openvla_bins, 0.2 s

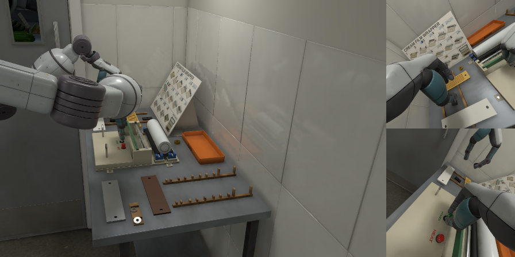R -303 24 1470, -4 92 40, -29 -39 87, 3, tips 22 41 153, 24 73 155, 9 56 78. L -388 -168 1640, -5 92 39, -95 7 -29, 41, tips 21 -28 153, 33 -89 154, 9 -89 154. Base. Camera 1476, 5 -92 -39

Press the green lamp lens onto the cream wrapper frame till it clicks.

128 128 128 128 128 128 0 128 128 128 128 128 128 128 128 128 128 128 128 128 128 128 87 128 128 128 128 128 128 128 128 128 128 128 128
